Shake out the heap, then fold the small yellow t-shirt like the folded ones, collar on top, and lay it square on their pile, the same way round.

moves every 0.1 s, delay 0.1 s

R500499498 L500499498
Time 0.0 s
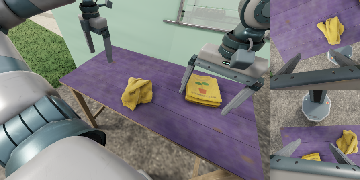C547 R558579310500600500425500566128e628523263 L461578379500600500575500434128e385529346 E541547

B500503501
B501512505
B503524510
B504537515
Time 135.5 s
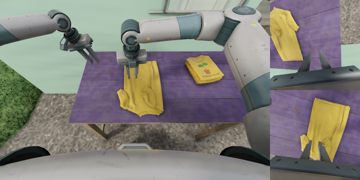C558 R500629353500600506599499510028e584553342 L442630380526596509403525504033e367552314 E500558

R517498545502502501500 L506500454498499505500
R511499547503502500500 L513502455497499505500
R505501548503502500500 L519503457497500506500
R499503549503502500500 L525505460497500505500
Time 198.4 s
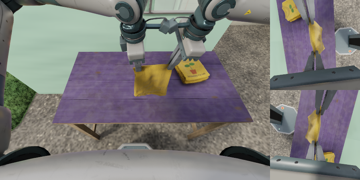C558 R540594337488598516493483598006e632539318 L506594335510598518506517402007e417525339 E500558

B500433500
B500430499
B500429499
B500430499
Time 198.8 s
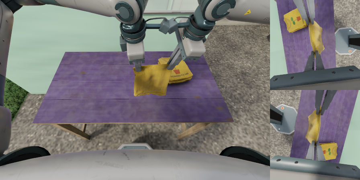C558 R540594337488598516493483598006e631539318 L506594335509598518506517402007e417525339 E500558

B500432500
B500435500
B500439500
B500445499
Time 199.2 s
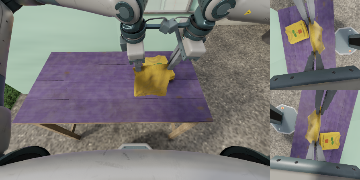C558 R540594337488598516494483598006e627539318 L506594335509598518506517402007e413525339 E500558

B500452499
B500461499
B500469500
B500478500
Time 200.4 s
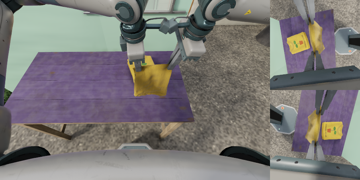C558 R540594337488598516494483598006e631539318 L506594335509598518506517402007e417525339 E500558

hold
hold
hold
hold
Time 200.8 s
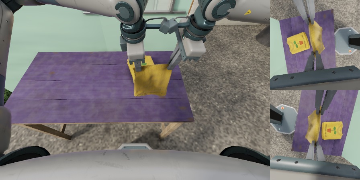C558 R540594337488598516494483598006e631539318 L506594335509598518506517402007e417525339 E500558

R498499503501499500500 L498499503501499500500
R497499507502499500500 L497499507502499500500
R496499513503499500500 L496499513503499500500
R496499518504499500500 L496499517504499501500
R495499524505498501500 L495499522504498501500
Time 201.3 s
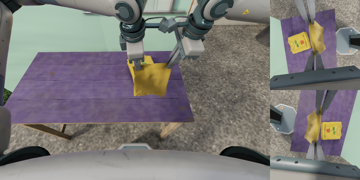C558 R539594341488598518493481598006e630539319 L505594338509598520507519402007e416525339 E500558

R494499529505498501500 L494499527505498501500
R493499534505498501500 L493499531505498500500
R492499538505498501500 L492499535505498500500
R492499541505498501500 L492500539505497501500
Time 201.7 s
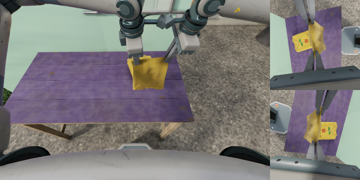C558 R537594351486596523491476597006e628541321 L504594348508597525509524403007e414526338 E500558

R491499545506498500500e489502509 L492500542506497501500
R491500548506498500500 L492500544506498501500
R491500550506497501500 L491500547506498501500
R490501552506497501500 L490501549506498501500e497504500
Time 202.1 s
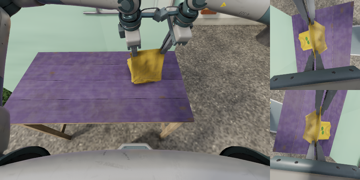C558 R535594367485595528488470595006e624542324 L501594363506595531512530405007e413528338 E500558

R490501553507498501500 L490501550506497501500
R490502554507498501500 L490501550507497500500
R490501554507498501500 L490501550507497500500
R490501553507497501500 L490502549507498501500
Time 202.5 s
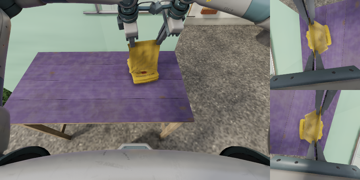C558 R532595386483593533486464592006e618545328 L498595380504593537514536408007e413529338 E500558

R489502552507497501500 L490502549506498501500
R490502550507498501500 L491502546506498501500
R490503548506498501500 L492502545506497501500e507507503
R492502545506498501500 L492502541506498501500e508505503
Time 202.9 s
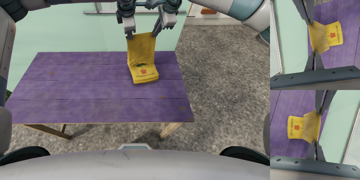C558 R529596404481590539484458589006e611547332 L495596397502590543516542411007e415532339 E500558

R492502541506498501500 L492502539506498501500
R493501537506498501500 L493502534506498500500
R493501533506498501500 L494502531506498500500
R494501529505498500500 L495501526505498500500
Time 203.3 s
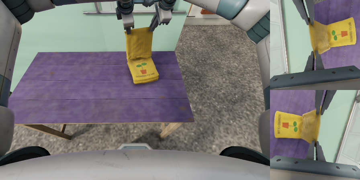C558 R526598418479588544482453586006e605549335 L493598411500588548518547414007e417534340 E500558

R495501524505499500500 L495501522505498501500
R496500518505499500500 L496500517504498501500
R497500513504499501500 L497500512504498501500
R498499507503499501500 L499499507503499500500
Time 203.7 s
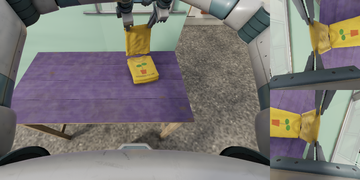C558 R525599427478585548480449583006e601550336 L491599419498585552519552417007e419535341 E500558

hold
hold
hold
hold
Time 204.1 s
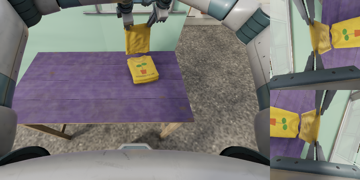C558 R524599428477584549480447582006e601551336 L491599420498584554520553418007e419536341 E500558

hold
hold
L499498498
hold
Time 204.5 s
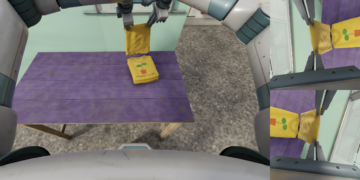C558 R524599428477584549480447582006e601551336 L491599420498584554520553418007e419536341 E500558

hold
hold
hold
hold
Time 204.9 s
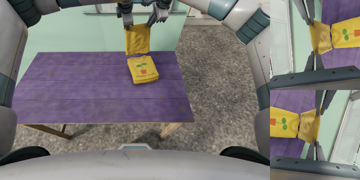C558 R524599428477584549480447582006e601551336 L491598420498584554520553418007e419535341 E500558

hold
hold
hold
hold
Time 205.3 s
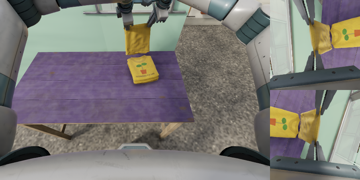C558 R524599428477584549480447582006e601551336 L491598420498584554520553418007e419535341 E500558

hold
hold
hold
hold
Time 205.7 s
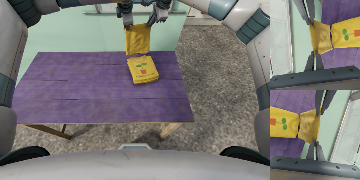C558 R524599428477584549480447582006e601551336 L491598420498584554520553418007e419535341 E500558

hold
hold
hold
hold
hold
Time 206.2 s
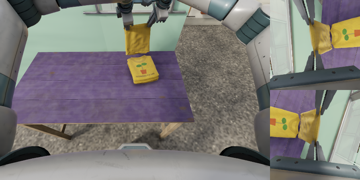C558 R524599428477584549480447582006e601551336 L491598420498584554520553418007e419535341 E500558

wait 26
R500501501 L499501500
R499504502 L499504502
R499508504 L499507504
R498510504 L499509504
R499512503 L499512503
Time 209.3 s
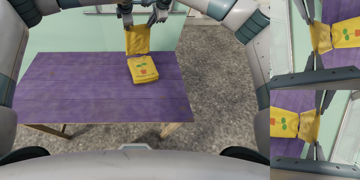C558 R524600429477584549480447583006e600552337 L491600421498584554520553418007e420537341 E500558

R499513501 L499514501
R500515499502500500500 L500515499501500500500e504509502
R501515495 L501515496502500500500e501509501
R502514490502500500500 L502514491e501507501
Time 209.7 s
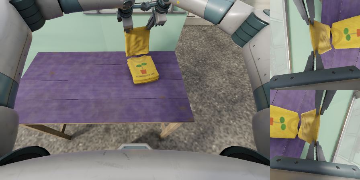C558 R524606430477584549480446582006e600555336 L491605422498584554520553418007e420539342 E500558

R503511486502500500500 L502511485502500501500
R504506481503500501500e515504494 L504506481503500501500
R505501478 L504501477
R506497475503500501500 L505498475503500500500
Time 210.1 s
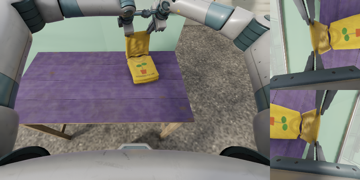C558 R525610425477583552481444581006e606556334 L492609418497582557519556419007e419540341 E500558

R506497473 L505497473
R506499473503500501500 L506499474503500501500
R505501474503500501500 L506500474503500501500
R506503475503500501500 L506503475504500501500
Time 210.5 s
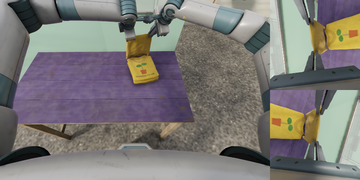C558 R527609417476580554482441579006e614557330 L494609409497581559519559421007e417540341 E500558

R505505475503499501500 L505504475503500501500
R506506476504499500500 L505506476503500501500
R505507476504499500500 L505507476503500501500
R505507477504500501500 L505508477503500501500e507505502
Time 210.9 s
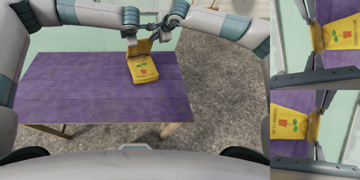C558 R529611409475578558482438576006e620560326 L496611401496578562518562424007e418541341 E500558

R504508478503500501500 L504508478503499501500e507504502
R504508479503500501500 L504508479503499501500
R504509480 L504509480503500501500
R504510482502500500500 L504510481503500500500
